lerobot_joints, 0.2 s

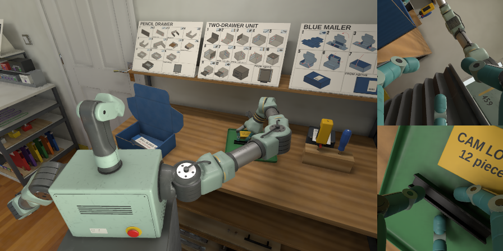R joints 100 65 -104 64 -94 100 -111, 521 -488 23, 9 35 -93, -21 -91 -36, 42, tips 0 -30 147, 24 14 146, -25 14 146. L joints 15 49 -36 130 -54 45 -89, 302 42 80, -5 -98 17, 4 16 99, 60, tips 0 38 146, 33 -19 147, -33 -19 146. Torso joints 204. Base. Camera -441 -265 738, 84 6 -53, 4 -100 -4
{"right_j1.pos": 99.9, "right_j2.pos": 64.7, "right_j3.pos": -103.7, "right_j4.pos": 63.9, "right_j5.pos": -94.1, "right_j6.pos": 100.0, "right_j7.pos": -110.9, "right_grip.pos": 30, "right_thumb_x.pos": 0.0, "right_thumb_y.pos": -29.9, "right_thumb_z.pos": 146.6, "right_index_x.pos": 24.5, "right_index_y.pos": 14.1, "right_index_z.pos": 146.1, "right_middle_x.pos": -25.1, "right_middle_y.pos": 13.9, "right_middle_z.pos": 145.9, "left_j1.pos": 15.3, "left_j2.pos": 49.0, "left_j3.pos": -35.6, "left_j4.pos": 130.1, "left_j5.pos": -53.9, "left_j6.pos": 45.2, "left_j7.pos": -89.3, "left_grip.pos": 42, "left_thumb_x.pos": 0.0, "left_thumb_y.pos": 38.1, "left_thumb_z.pos": 146.4, "left_index_x.pos": 32.7, "left_index_y.pos": -19.1, "left_index_z.pos": 146.7, "left_middle_x.pos": -33.4, "left_middle_y.pos": -19.0, "left_middle_z.pos": 146.5, "t1.pos": 204.4, "forward.pos": 0.0, "left.pos": 0.0, "turn_left.pos": 0.0}

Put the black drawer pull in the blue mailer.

{"right_j1.pos": 99.4, "right_j2.pos": 64.4, "right_j3.pos": -103.8, "right_j4.pos": 63.3, "right_j5.pos": -93.7, "right_j6.pos": 100.0, "right_j7.pos": -111.5, "right_grip.pos": 15, "right_thumb_x.pos": 0.0, "right_thumb_y.pos": -17.6, "right_thumb_z.pos": 146.6, "right_index_x.pos": 14.9, "right_index_y.pos": 9.0, "right_index_z.pos": 146.7, "right_middle_x.pos": -16.1, "right_middle_y.pos": 8.9, "right_middle_z.pos": 146.9, "left_j1.pos": 15.3, "left_j2.pos": 49.1, "left_j3.pos": -35.6, "left_j4.pos": 130.1, "left_j5.pos": -53.9, "left_j6.pos": 45.2, "left_j7.pos": -89.3, "left_grip.pos": 43, "left_thumb_x.pos": 0.0, "left_thumb_y.pos": 38.2, "left_thumb_z.pos": 146.4, "left_index_x.pos": 32.6, "left_index_y.pos": -19.0, "left_index_z.pos": 146.8, "left_middle_x.pos": -33.1, "left_middle_y.pos": -18.9, "left_middle_z.pos": 146.4, "t1.pos": 204.3, "forward.pos": 0.0, "left.pos": -0.1, "turn_left.pos": 0.0}
